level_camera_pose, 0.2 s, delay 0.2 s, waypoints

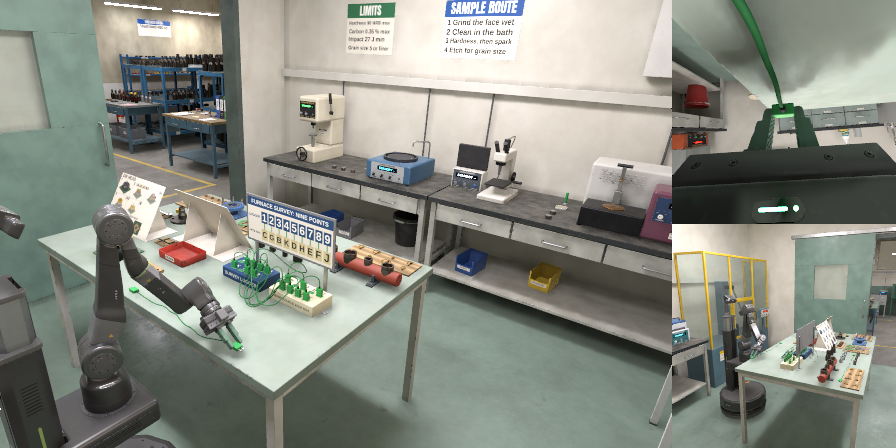R -302 906 1208, 65 57 -50, 61 0 79, 24. Base. Camera 948, 1 36 93, 100 -4 0
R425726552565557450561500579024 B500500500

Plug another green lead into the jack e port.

R434710569555570455573485566000 B499501500
